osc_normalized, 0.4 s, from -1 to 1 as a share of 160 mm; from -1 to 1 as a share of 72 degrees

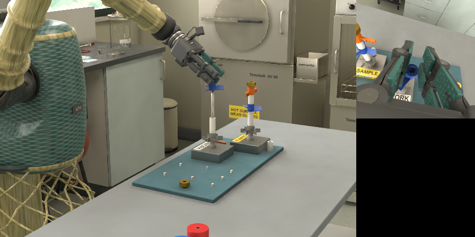R 691 14 273, 80 -14 -59, -17 -99 1, 20. Camera 1335 -1635 627, -41 87 -27, 91 42 -1

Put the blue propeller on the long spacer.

[0.006, -0.002, -0.138, 0.000, 0.000, 0.000, 1.00]
